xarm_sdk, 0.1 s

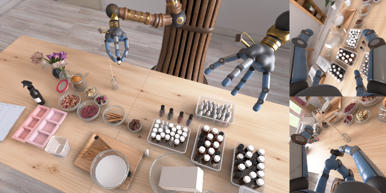R 491 -282 134, 71 41 -58, -50 -29 -82, 65, tips 0 -110 179, 18 0 180, 0 -26 113, -17 0 180. L 691 306 348, 65 -39 -65, -50 -86 1, 195, tips 0 110 179, 110 0 179, 0 -110 179, -110 0 179. Camera 1246 182 921, -56 -22 -80, -36 93 -1
right.set_servo_cartesian([490.5, -281.9, 133.8, -125.4, -0.3, -60.0])
right.set_gripper_position(282)
right.move_thumb(0.0, -109.9, 178.8)
right.move_index(18.2, 0.2, 180.4)
right.move_middle(0.0, -25.5, 113.2)
right.move_ring(-17.4, -0.1, 180.5)
left.set_servo_cartesian([690.7, 306.3, 347.5, 178.8, -49.5, -29.4])
left.set_gripper_position(850)
left.move_thumb(0.0, 109.8, 178.8)
left.move_index(109.9, 0.0, 178.8)
left.move_middle(0.0, -109.9, 178.8)
left.move_ring(-109.9, 0.0, 178.8)

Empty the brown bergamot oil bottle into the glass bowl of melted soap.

right.set_servo_cartesian([491.6, -282.4, 188.9, -125.0, -0.1, -59.7])
right.set_gripper_position(279)
right.move_thumb(0.0, -109.6, 178.9)
right.move_index(5.9, 0.1, 174.1)
right.move_middle(0.0, -25.7, 113.7)
right.move_ring(-4.6, -0.8, 173.7)
left.set_servo_cartesian([691.0, 306.1, 347.5, 178.9, -49.5, -29.5])
